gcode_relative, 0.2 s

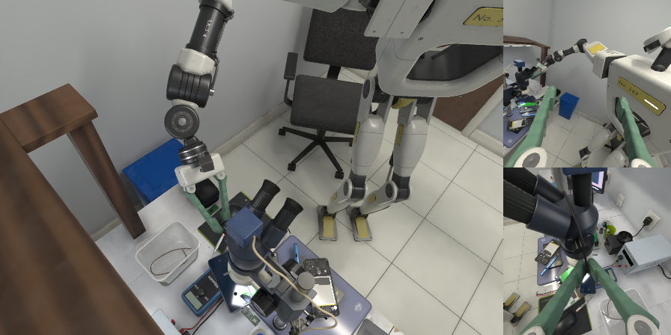R 533 -674 290, 66 36 -66, 57 -81 12, 4. L 416 48 634, -50 -85 -16, -87 48 12, 124. Camera 857 -642 960, -59 5 -81, 0 100 5

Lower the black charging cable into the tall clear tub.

T1 G91 G1 X-1.7 Y-0.3 Z3.0 A0.0 B0.0 C0.0 S0.4
